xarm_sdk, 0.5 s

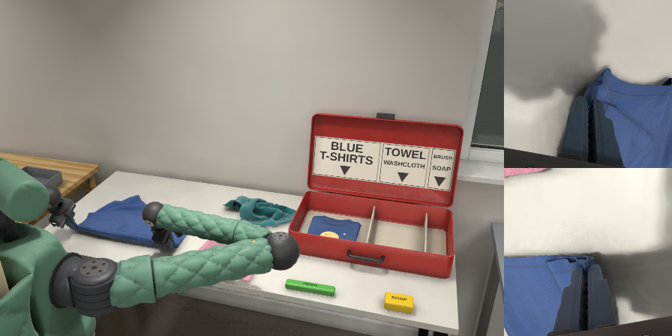R 589 -188 37, 44 0 -90, -90 0 -44, 3. L 588 265 37, 44 0 -90, 90 0 44, 3. Base. Camera -817 -1023 1146, 84 30 -44, 32 -95 -3
right.set_servo_cartesian([588.6, -187.9, 36.6, -154.1, 0.1, -89.7])
right.set_gripper_position(26)
left.set_servo_cartesian([587.7, 264.6, 36.8, 154.0, -0.1, 90.2])
left.set_gripper_position(25)
base.move(0.0, 0.0, 0.0)

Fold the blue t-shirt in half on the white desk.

right.set_servo_cartesian([564.7, -188.8, 25.2, -152.3, 0.3, -89.7])
right.set_gripper_position(10)
left.set_servo_cartesian([562.9, 264.8, 24.9, 151.8, -0.2, 90.3])
left.set_gripper_position(2)
